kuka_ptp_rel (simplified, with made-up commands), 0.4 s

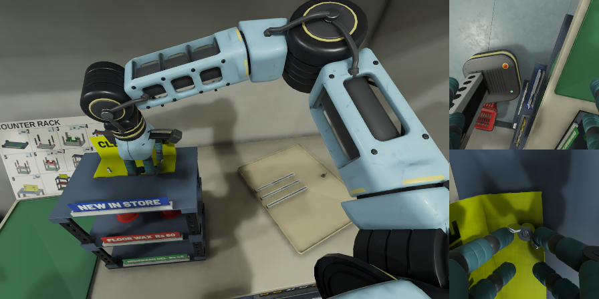R joints 118 22 -112 97 -80 79 102, 498 -68 1208, 23 -11 -97, -82 51 -25, 17, tips 18 -17 132, 19 16 131, -19 16 131, -19 -16 131. L joints 117 103 -117 124 -91 91 13, 332 402 1121, -1 -9 -100, 99 -17 0, 112, tips 19 66 131, 19 -66 131, -19 -66 131, -19 66 131. Torso joints 872. Base. Head -32 44. Camera 122 -41 1576, 61 -38 -70, -53 -85 0

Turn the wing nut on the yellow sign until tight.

R: PTP_REL {A1 -4.11, A2 2.11, A3 5.85, A4 -4.25, A5 6.24, A6 5.39, A7 -48.82}
R: GRIP(13.7)
L: PTP_REL {A1 -0.08, A2 0.18, A3 -0.06, A4 0.12, A5 -0.15, A6 -0.11, A7 -0.05}
SET_torso({t1 1.1})
